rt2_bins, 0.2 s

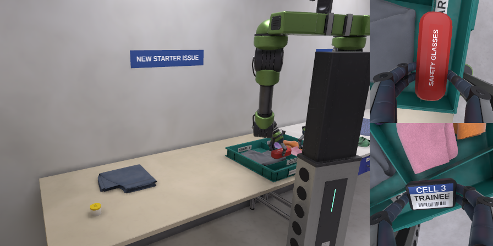R 461 -415 125, 0 0 -100, -14 -99 0, 86, tips 0 -51 145, 12 52 146, -12 52 147. L 394 -130 140, 7 -26 -96, -97 -26 0, 52, tips 0 35 145, 12 -34 146, -12 -34 146. Base. Camera -987 946 815, 92 -29 -28, -30 -95 0

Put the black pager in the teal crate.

0 128 128 128 128 128 128 111 128 128 128 128 128 128 128 128 128 128 128 128 128 128 128 180 128 128 128 128 128 128 128 128 128 127 105 126
